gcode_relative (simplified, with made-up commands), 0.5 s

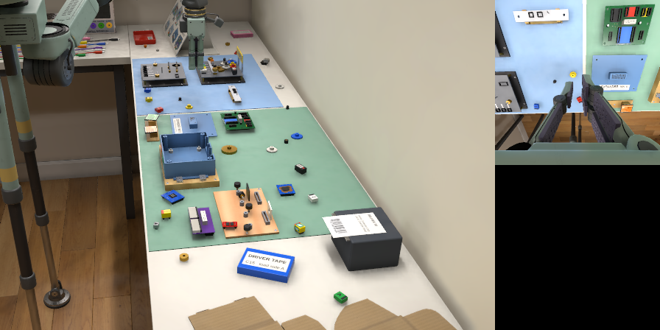R 649 109 940, -1 0 -100, -3 -100 0, 15. Base. Camera 454 -1715 1578, 17 86 -48, 98 -19 2

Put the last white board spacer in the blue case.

M100 (base) 9.1 85.5 0.3
